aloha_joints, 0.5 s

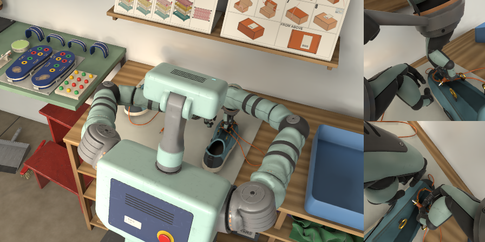R joints 105 33 -91 78 106 -83 90, 579 -15 89, -35 -7 -94, 94 4 -35, 0, tips 14 31 90, 16 45 92, 5 38 53. L joints 79 50 -70 110 52 -71 118, 578 41 99, 13 -38 -91, -99 -4 -13, 5, tips 14 -26 91, 15 -53 92, 6 -36 62. Torso joints 165. Base. Camera -447 -247 1123, 66 28 -70, 43 -90 5
[1.374, 0.881, -1.228, 1.923, 0.908, -1.241, 2.058, 0.07, 0.014, -0.026, 0.091, 0.015, -0.053, 0.092, 0.006, -0.036, 0.062, 1.830, 0.569, -1.582, 1.353, 1.851, -1.453, 1.577, 0.00, 0.014, 0.031, 0.090, 0.016, 0.045, 0.092, 0.005, 0.038, 0.053, 0.165, 0.000, 0.000, 0.000]

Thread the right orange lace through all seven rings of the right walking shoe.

[1.414, 0.849, -1.242, 1.890, 0.984, -1.287, 2.042, 0.07, 0.015, -0.026, 0.091, 0.015, -0.052, 0.092, 0.006, -0.037, 0.062, 1.774, 0.649, -1.529, 1.419, 1.808, -1.329, 1.596, 0.00, 0.015, 0.040, 0.085, 0.018, 0.035, 0.086, 0.005, 0.038, 0.053, 0.165, 0.000, 0.000, 0.000]
